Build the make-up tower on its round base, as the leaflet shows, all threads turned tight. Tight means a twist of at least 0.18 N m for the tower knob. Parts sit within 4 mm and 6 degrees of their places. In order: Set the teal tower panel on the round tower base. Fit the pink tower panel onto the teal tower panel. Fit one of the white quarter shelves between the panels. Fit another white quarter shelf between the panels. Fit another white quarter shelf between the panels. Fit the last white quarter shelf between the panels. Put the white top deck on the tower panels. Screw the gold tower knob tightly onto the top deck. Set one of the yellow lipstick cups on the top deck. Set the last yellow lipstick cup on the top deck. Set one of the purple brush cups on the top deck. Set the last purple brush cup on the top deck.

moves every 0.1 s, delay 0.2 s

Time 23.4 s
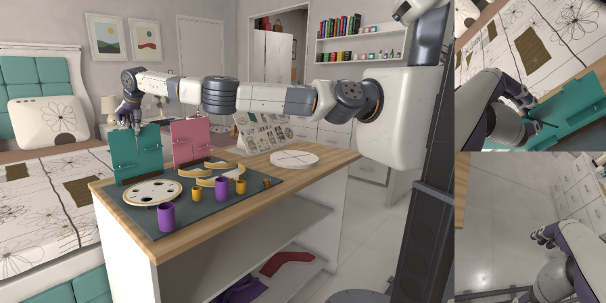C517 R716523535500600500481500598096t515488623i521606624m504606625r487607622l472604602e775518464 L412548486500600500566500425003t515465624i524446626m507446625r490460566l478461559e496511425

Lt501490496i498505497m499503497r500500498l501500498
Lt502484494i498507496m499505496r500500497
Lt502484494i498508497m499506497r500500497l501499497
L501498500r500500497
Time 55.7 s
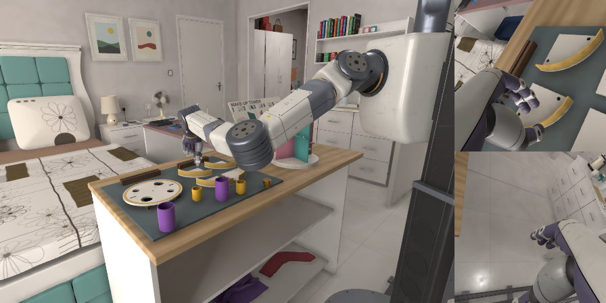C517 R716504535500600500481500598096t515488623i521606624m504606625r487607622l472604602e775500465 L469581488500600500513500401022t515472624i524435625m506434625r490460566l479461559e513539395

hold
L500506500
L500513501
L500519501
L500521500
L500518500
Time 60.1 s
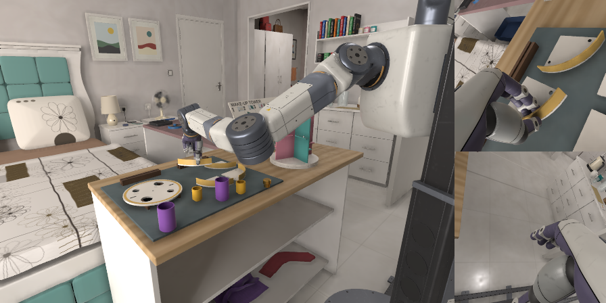C517 R716499535500600500481500598096t515488623i521606624m504606625r487607622l472604602e775495465 L469578489500600500513500401000t515461624i524448625m507446625r490457556l478458551e513535396

R500477500e500478501 L500477500e500478500
R500478500e500478500 L500478500e500477500
R500477500e500477500 L500477500e500477500
R500478500e500477499 L500477500e500477500
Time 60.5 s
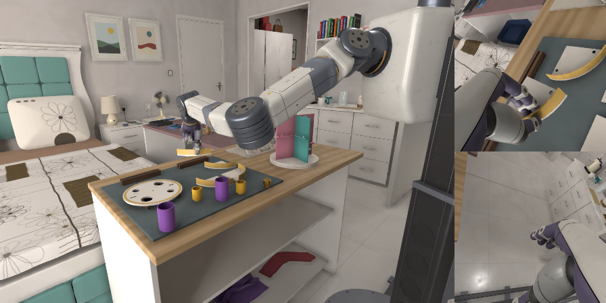C517 R716488535500600500481500598096t515488623i521606624m504606625r487607622l472604602e775486466 L469568489500600500513500401000t515461624i524448625m507446625r490457556l478458551e513526396

R500478500e500477499 L500477500e500478500
R500480500e500479499 L500480500e500479500
R500479500e500479500 L500480500e500479500
R500479500e500479500 L500479500e500479500
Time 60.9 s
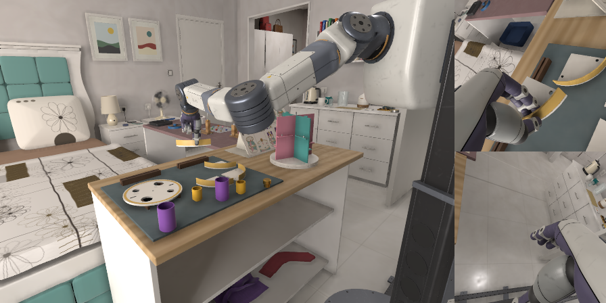C517 R716479535500600500481500598096t515488623i521606624m504606625r487607622l472604602e775477466 L469558489500600500513500401000t515461624i524448625m507446625r490457556l478458551e513516396

R500478500e500479500 L500477500e500478500
R500478500e500478500 L501478500e500478500
R500478500e500478499 L501479500e500478500
R500481500e500479498 L500481500e501479500
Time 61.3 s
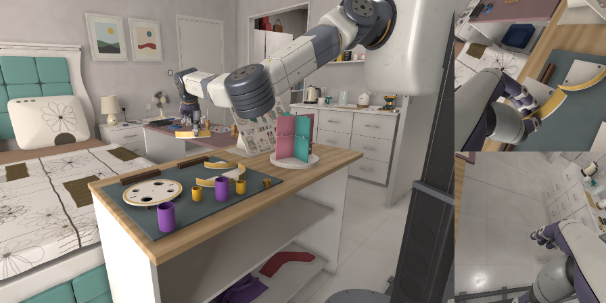C517 R716470535500600500481500598096t515488623i521606624m504606625r487607622l472604602e775468466 L469550489500600500513500401000t515461624i524448625m507446625r490457556l478458551e513508396

R500486500e501481495 L500485500e501480500
R500491500e501487496 L500491500e501487500
Li498508497m499509496
hold
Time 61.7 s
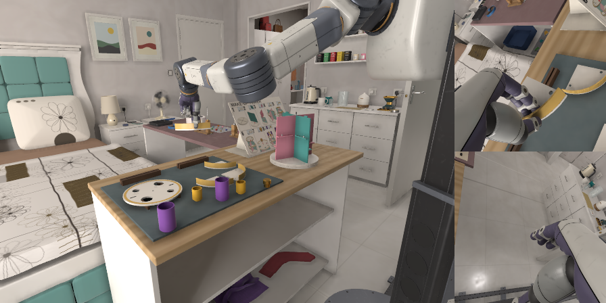C517 R716464535500600500481500598096t515488623i521606624m504606625r487607622l472604602e775460465 L469543489500600500513500401000t515461624i524448625m507446625r490457556l478458551e513499396

hold
hold
hold
L504494504500505500500
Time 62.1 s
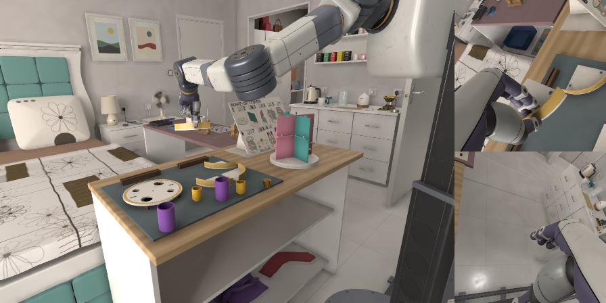C517 R716463535500600500481500598096t515488623i521606624m504606625r487607622l472604602e775458465 L469543489500600500513500401000t515461624i523447626m507447625r490457556l478458551e513498396

L510491509501510500500
L518491518501515500500
L525495525501519500500
L531499531502524500500
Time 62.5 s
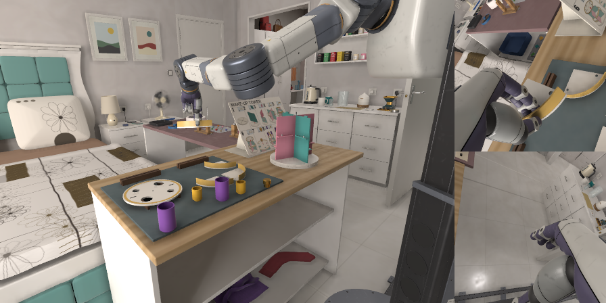C517 R716463535500600500481500598096t515488623i521606624m504606625r487607622l472604602e775458465 L472541491500600501504501400000t515461624i523447626m507447625r490457556l478458551e513497397

L534502534502526500500
L537504536502528499500
L537505536502528499500
L536506535502528499500
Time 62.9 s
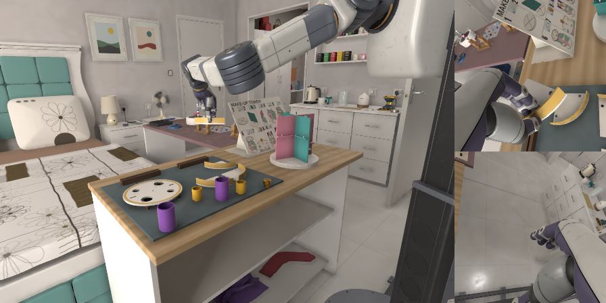C517 R716463535500600500481500598096t515488623i521606624m504606625r487607622l472604602e775458465 L485540503500600502471502404000t515461624i523447626m507447625r490457556l478458551e508495404

L536507535502528499500
L536508536502528498500
L537508536502528498500
L537509537502528498500m499509495
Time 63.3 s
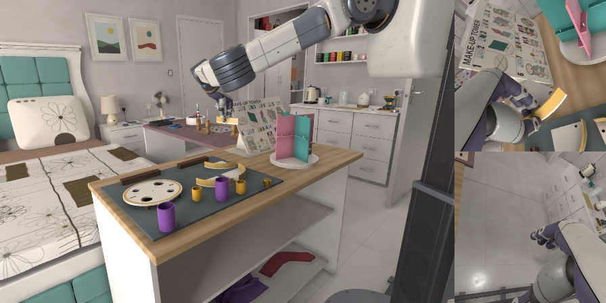C517 R716463535500600500481500598096t515488623i521606624m504606625r487607622l472604602e775458465 L499543517503600504437504423000t515461624i523447626m507447625r490457556l478458551e504495420

L537510537502528498500
L536512536501528498500
L536513536501528499500
L535517535501528499500
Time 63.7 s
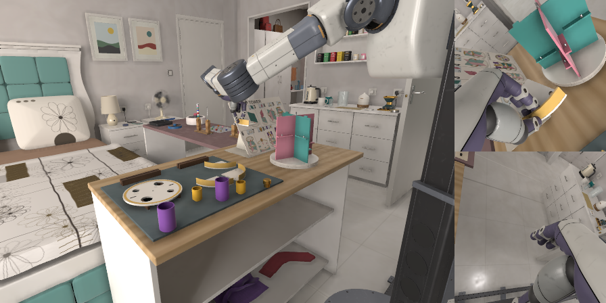C517 R716463535500600500481500598096t515488623i521606624m504606625r487607622l472604602e775458465 L514547532507600504412508453000t515461624i523447626m506447625r490457556l478458551e508503441

L533521533501528499500
L529527529500527498500
L525532524500526498500
L528530510500519499500
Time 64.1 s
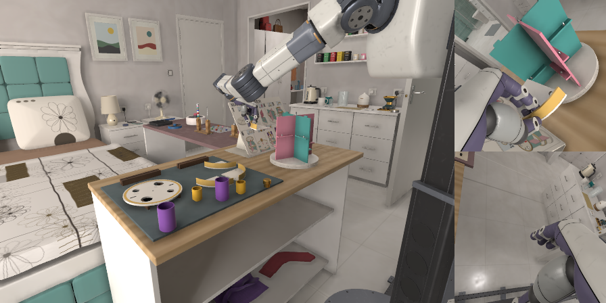C517 R716463535500600500481500598096t515488623i521606624m504606625r487607622l472604602e775458465 L528555545510599501401510490000t515461624i523447626m506447625r490457556l478458551e519506466

L532525495501511500500
L532518486501505500500
L529511485
L523505489
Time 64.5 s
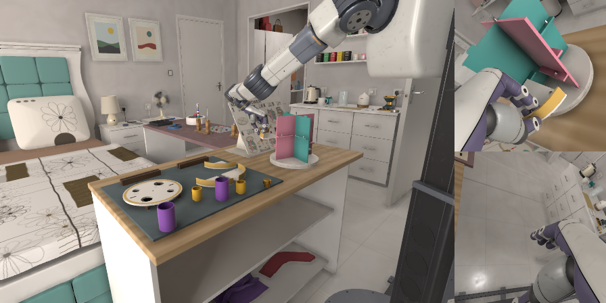C517 R717463535500600500481500598096t515488623i521606624m504606625r487607622l472604602e775458465 L540567548512599499402512514000t515461624i523447626m506447625r490457556l478458551e530506481

L517504493
L509502497
hold
hold
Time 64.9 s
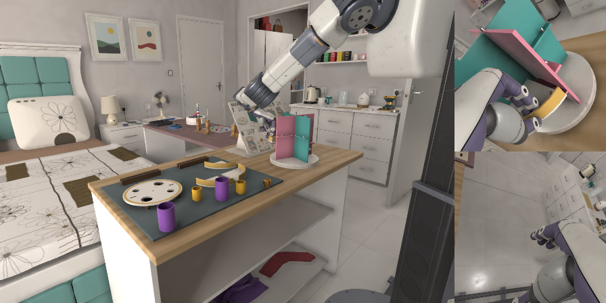C517 R716463535500600500481500598096t515488623i521606624m504606625r487607622l472604602e775458465 L549569544512599499402512515000t515461624i523447626m506447625r490457556l478458551e530512474

R500500499
L500500500
L502501500499501498500
L505502500499504496500
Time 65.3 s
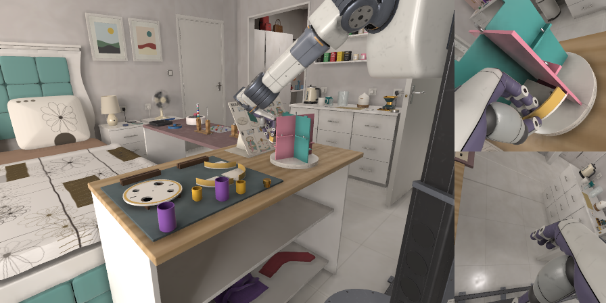C517 R716463534500600500481500598096t515488623i521606624m504606625r487607622l472604602e775458465 L549569544512599499402512514000t515461624i523447626m506447625r490457556l478458551e530513473

L506503499499505495500
L506503498
L504503498
L503503498t502484494m499510494
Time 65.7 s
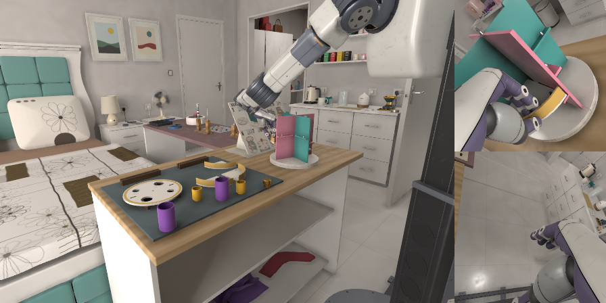C517 R717463535500600500481500598096t515488623i521606624m504606625r487607622l472604602e775458465 L551570544517599497403517519000t515461624i523447626m506447625r490457556l478458551e531512476

L501503499
L501503500
L500504501
L500504501
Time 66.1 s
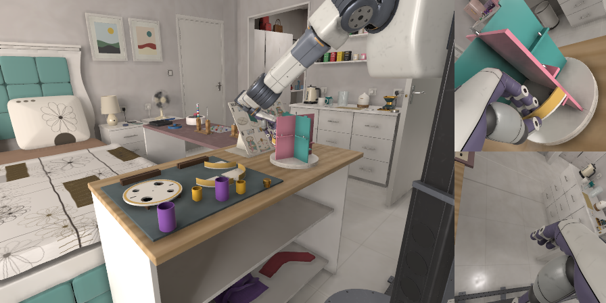C517 R716463534500600500481500598096t515488623i521606624m504606625r487607622l472604602e775458465 L552571543517599497403517519000t516461624i523447626m507447625r490457556l478458551e532513475

L500503500
L500502500
L500502499
L500501500
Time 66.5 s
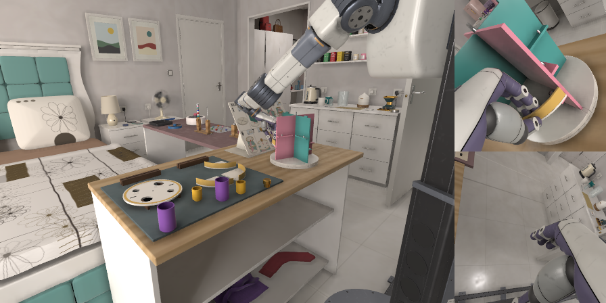C517 R717463535500600500481500598096t515488623i521606624m504606625r487607622l472604602e775458465 L552573543517599497403517519000t516461624i523447626m507447625r490457556l478458551e533513476

hold
hold
hold
Lt501491497i499505498m499505497
